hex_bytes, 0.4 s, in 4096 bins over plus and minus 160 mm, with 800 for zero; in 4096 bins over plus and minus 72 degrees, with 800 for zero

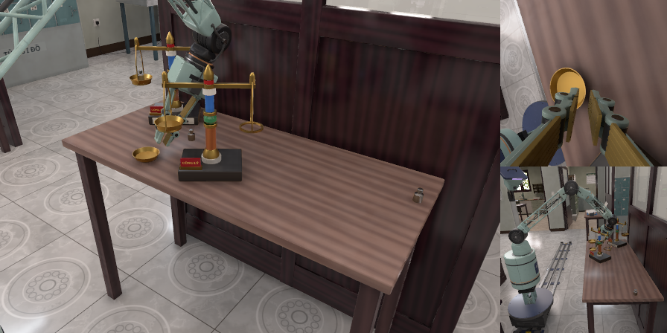R -255 542 1109, -44 87 -21, 78 49 38, 17. Base. Camera 1365, 1 50 86, 100 -2 0

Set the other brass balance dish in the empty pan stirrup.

7F980F9228048017FEECD800800800
